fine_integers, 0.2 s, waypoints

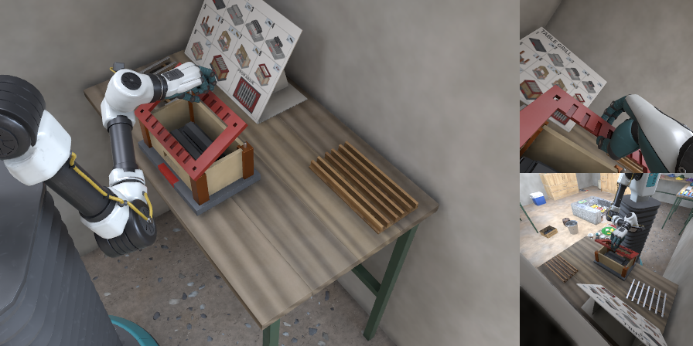R 416 -461 225, 25 -46 -85, 46 -72 53, 27, tips 14 27 124, 23 69 125, 6 69 124, -10 43 56, -22 42 51. Base. Camera -589 -498 1071, 65 -7 -76, -10 -99 0
41629,-46074,22490,24969,7134,1638,2732,1439,2695,12361,2281,6917,12523,626,6938,12440,-1042,4300,5597,-2233,4162,5060,0,0,0

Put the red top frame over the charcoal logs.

42250,-47014,20710,26323,7548,1173,1238,1564,5642,11218,2172,5627,12177,589,5951,12122,-1076,4249,5560,-2199,4163,5048,2,-1,1
